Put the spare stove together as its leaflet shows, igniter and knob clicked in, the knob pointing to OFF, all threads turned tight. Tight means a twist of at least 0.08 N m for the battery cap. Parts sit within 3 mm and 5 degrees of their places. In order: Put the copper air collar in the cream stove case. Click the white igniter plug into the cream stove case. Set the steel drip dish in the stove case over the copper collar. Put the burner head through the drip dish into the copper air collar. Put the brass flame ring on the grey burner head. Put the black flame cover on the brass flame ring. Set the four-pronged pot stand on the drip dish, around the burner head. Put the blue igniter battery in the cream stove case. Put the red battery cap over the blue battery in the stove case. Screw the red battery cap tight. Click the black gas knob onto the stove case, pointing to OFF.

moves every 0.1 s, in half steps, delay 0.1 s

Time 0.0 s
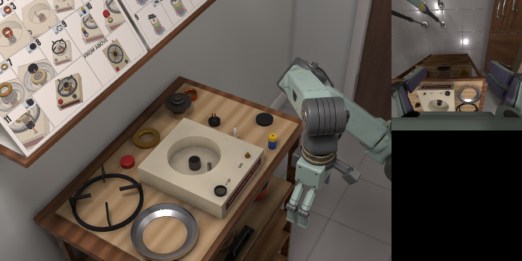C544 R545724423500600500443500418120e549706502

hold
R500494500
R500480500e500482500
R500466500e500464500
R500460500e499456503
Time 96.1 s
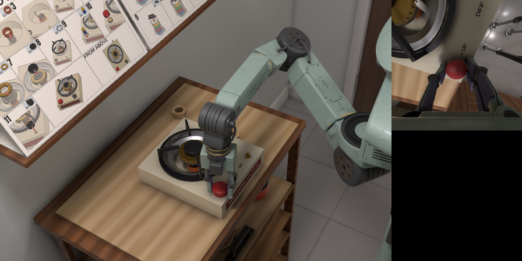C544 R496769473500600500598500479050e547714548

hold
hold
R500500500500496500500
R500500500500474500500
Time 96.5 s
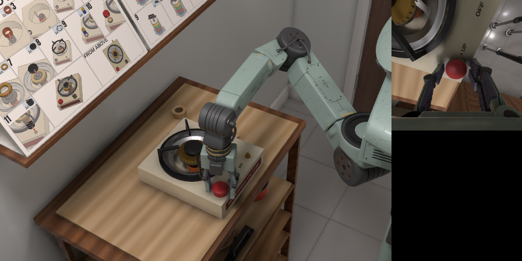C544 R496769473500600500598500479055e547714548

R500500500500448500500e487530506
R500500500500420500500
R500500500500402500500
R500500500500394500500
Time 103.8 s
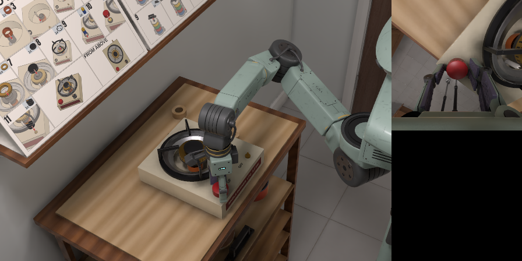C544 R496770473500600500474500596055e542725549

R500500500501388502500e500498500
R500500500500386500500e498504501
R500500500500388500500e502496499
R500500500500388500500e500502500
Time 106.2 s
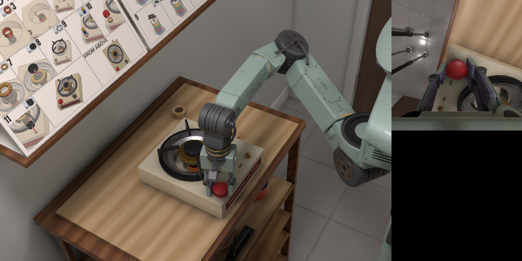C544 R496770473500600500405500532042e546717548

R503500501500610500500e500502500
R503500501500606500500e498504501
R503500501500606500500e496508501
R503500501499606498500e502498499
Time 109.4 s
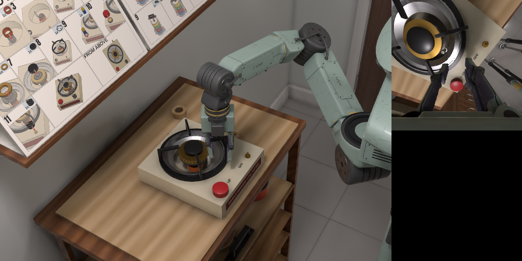C544 R497757498501600499600499496037e563717556

R493494609501494497495e540518516
R494514607500494500500e548502510
R494528607501494502500e547502509
R495542601
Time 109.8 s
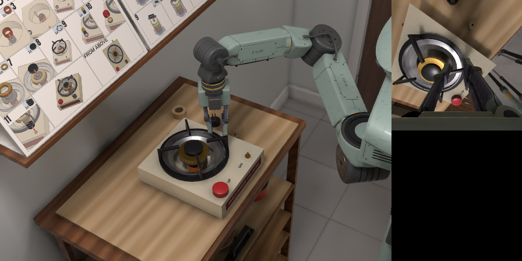C544 R495756520502600498600498501028e572720559

R493554599503496501500
R493558595504496502500e532512507
R495556591502496503500e529506504
R497550587502496503500
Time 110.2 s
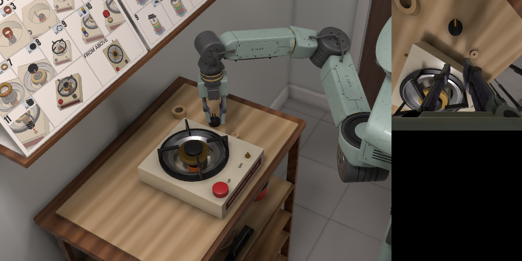C544 R494766541502600499600498504028e579724561

R495546577
R495536557
R498524536
R497510517
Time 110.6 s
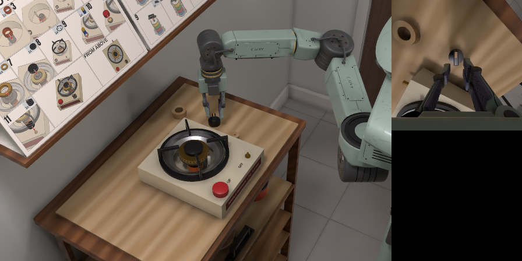C544 R493776558501600499600499506028e582729563

R497504507
R499500498501498502500
hold
hold
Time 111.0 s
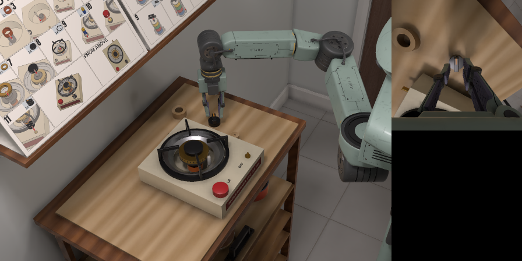C544 R493777559500600500600500506028e582729563

hold
R502504499
R503510498
R503518498
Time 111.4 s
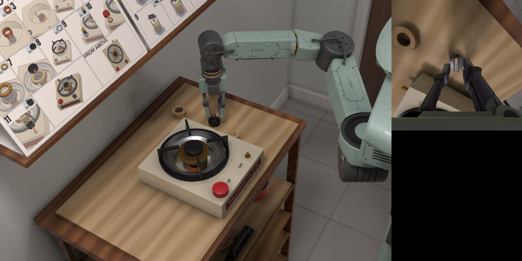C544 R493778559500600500600500507028e583730563

R501526497
R500526500
R500520500
R500512500
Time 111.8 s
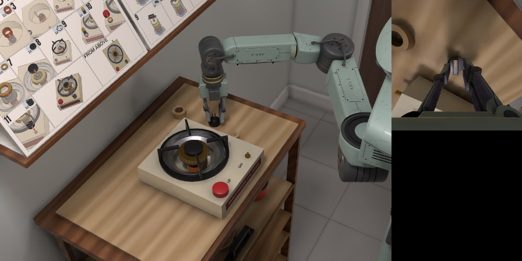C544 R493782559500600500600500507028e583731563

hold
hold
R500500500500500500472
hold
hold
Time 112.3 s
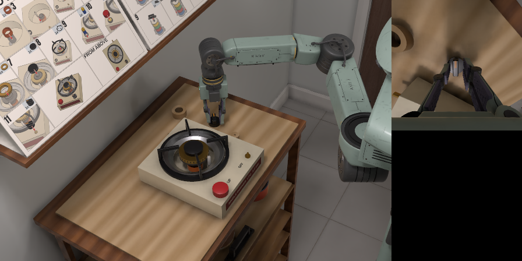C544 R493783559500600500600500507027e583732563

hold
hold
hold
hold
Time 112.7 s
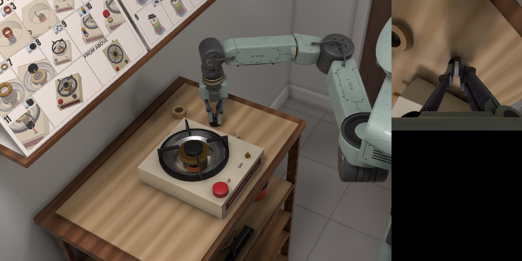C544 R493783559500600500600500507012e583732563

hold
hold
hold
R502488496500494500500
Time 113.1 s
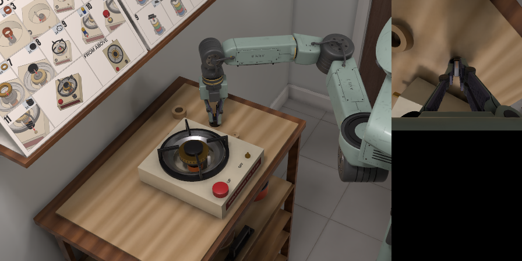C544 R493783559500600500600500507011e583732563

R506476491500484500500
R512470479500468500500
R519470467500452500500
R524468457500438500500
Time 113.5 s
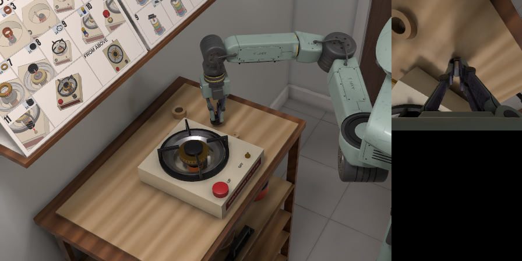C544 R495779556500600500597500523011e584731563

R527466452500428500500e517480496
R529466451500424500500e519468492
R530464448499422498500
R528466446499422498500
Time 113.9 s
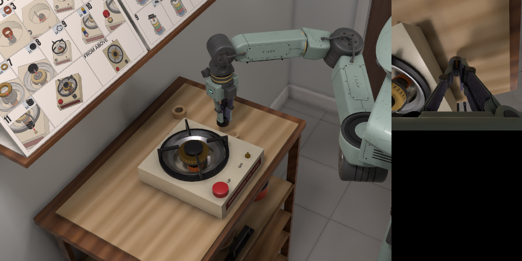C544 R501771546500600500573500568011e588727562

R528468449499424498500e509488496
R526470446499422498500e512474492
R525472444500424500500
R522478441500422500500
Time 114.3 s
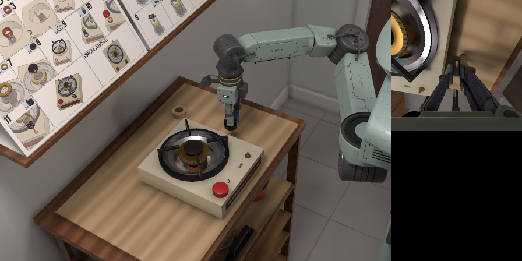C544 R507765535500600500527499596011e591723561

R522484441499424498500e496494498
R520486438499424498500e497482495
R521486435497424499500e489494498
R519488436497424499500e481508504
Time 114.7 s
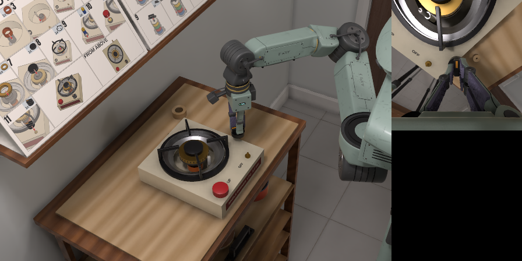C544 R511761521500600501471499596011e590721560

R518492439497426499500e486492497
R518496441500432500500e486490497
R518500449500440500500e481502501
R513506462500454500500
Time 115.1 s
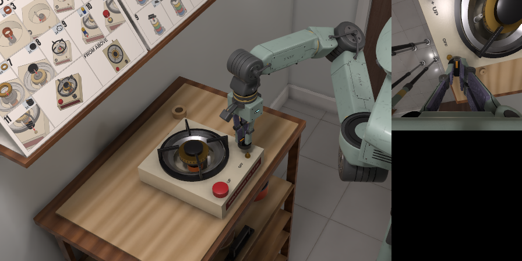C544 R516760508500600501425499566011e586721560

R507506475499468498500
R504504488
R501502497500496500500
hold
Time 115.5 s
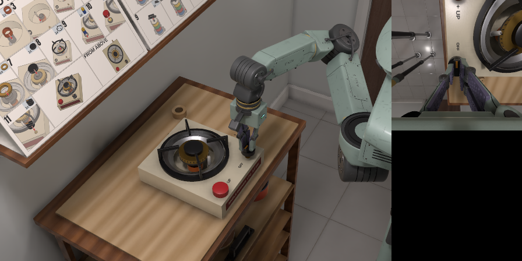C544 R517761504500600500416500555011e583722561

R500500500
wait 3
R501502502
R504506502
R505510504
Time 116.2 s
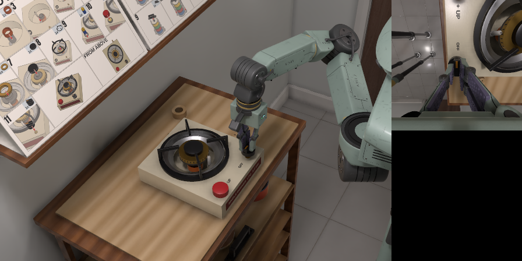C544 R517761505500600500416500554011e584723561

R502510503
R501512502
R500512500
R500516500
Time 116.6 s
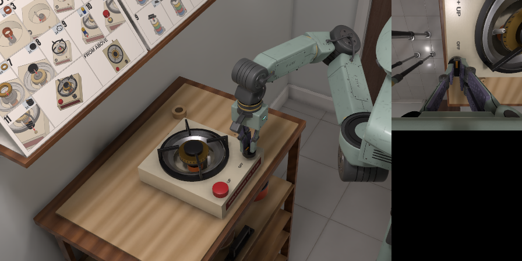C544 R517763505500600500416500555011e585724561

R500522500
R500526500
R500532500
R500536500
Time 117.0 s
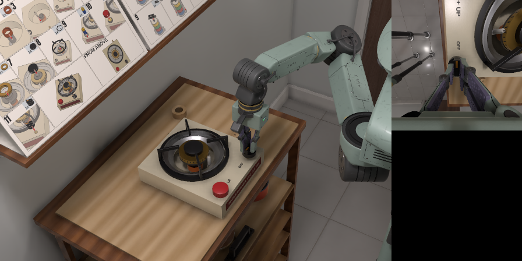C544 R517763505499600501416499555011e585724561

R500540500
R500544500
R498548501
R497504502500500500500
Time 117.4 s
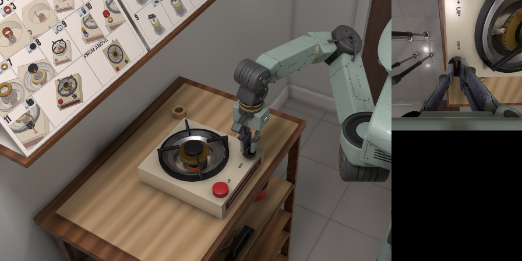C544 R518763505498600501416498555011e585724561

hold
hold
hold
hold
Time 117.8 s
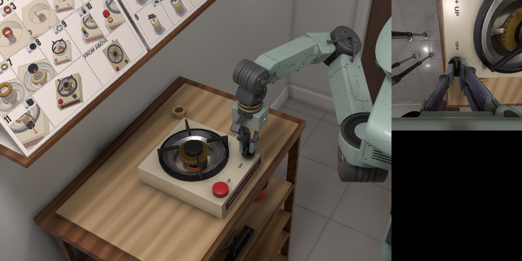C544 R517764505498600501416498555011e585724561

R500494500499500498500
R500490500498500497500
R499486498499498496500
R497488499499498496500
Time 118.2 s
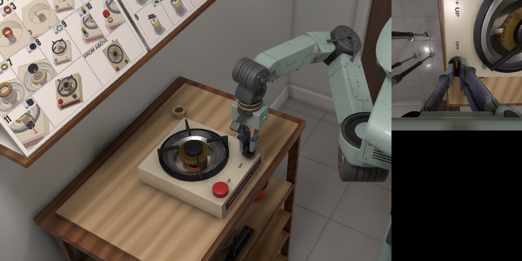C544 R517762505500600500416500554011e584723561

hold
R498498501
hold
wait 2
R500506500
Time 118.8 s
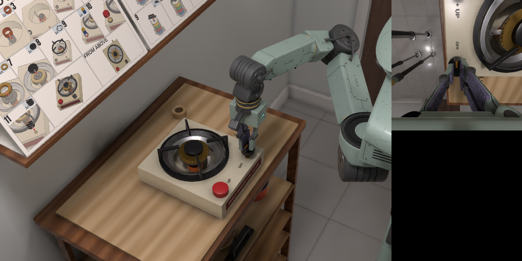C544 R517761505501600500416501554011e584723561

R498510501
R499512503
R499514503
R500516500
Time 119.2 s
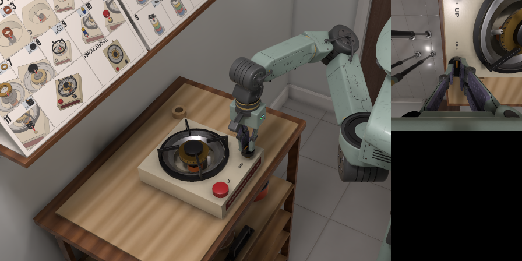C544 R516763505501600500416501554011e584723561

R499516498
R500514500
R500512500
R500512500
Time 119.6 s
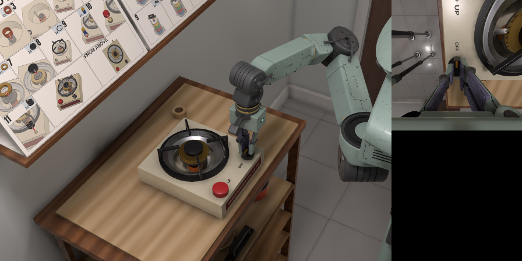C544 R516766505501600500416501554011e584725562

R500516500
R500522500
R500526500
R500528500
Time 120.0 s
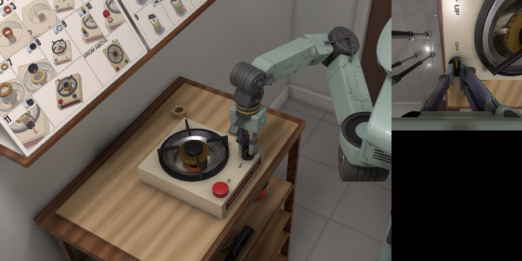C544 R517766506500600500416500554011e584725562

R500532500
hold
hold
R500520500
R500506500
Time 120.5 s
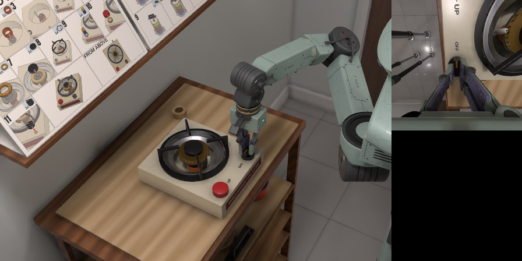C544 R517766506500600500416500554011e584725562

R500500500
R500496500
R500494500
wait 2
R500494500499500498513
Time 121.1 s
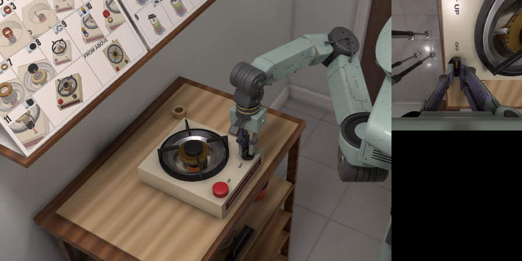C544 R516766506500600500416500554011e584725562

hold
hold
hold
hold
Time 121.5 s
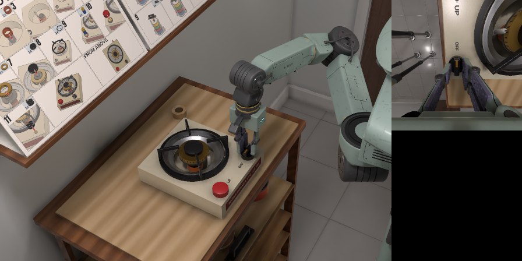C544 R516765506501600500416501554025e584725562

hold
R500492500
R500478500
R502464499500500500536
R505452497
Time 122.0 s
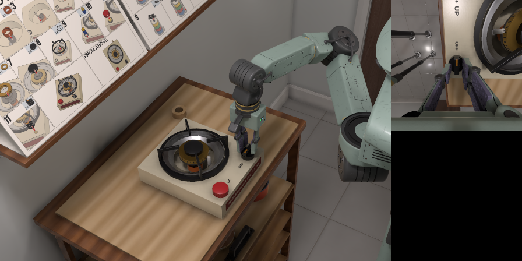C544 R516763506501600500416501554024e584724561

R512442492
R520434486
R529430482
R531428481
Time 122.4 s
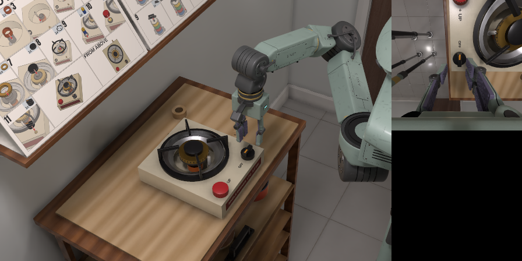C544 R519751504501600500416501554045e584718559

R527440483500500500500
R520458486
R512476492
R505490497
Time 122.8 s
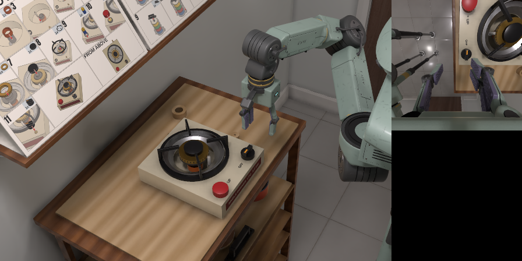C544 R524739501500600500416500554060e586712557

hold
hold
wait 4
R497500499
hold
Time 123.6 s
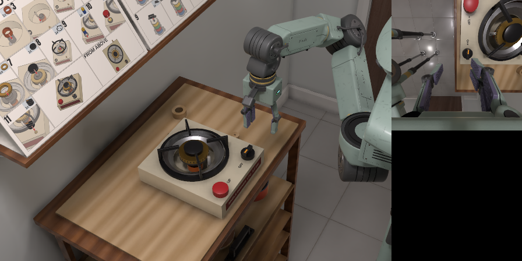C544 R525738500501600500416501554060e586711557

hold
hold
hold
hold
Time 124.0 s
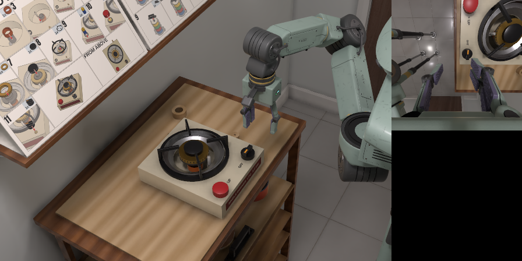C544 R525738500501600500416501554060e586711556

hold
hold
hold
hold
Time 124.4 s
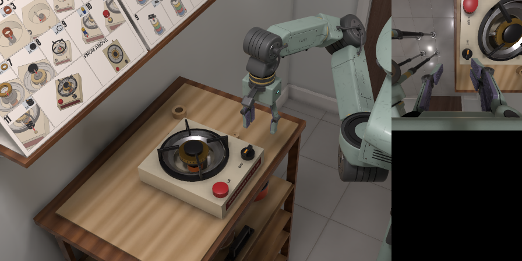C544 R525738500501600500416501554060e586711556

done
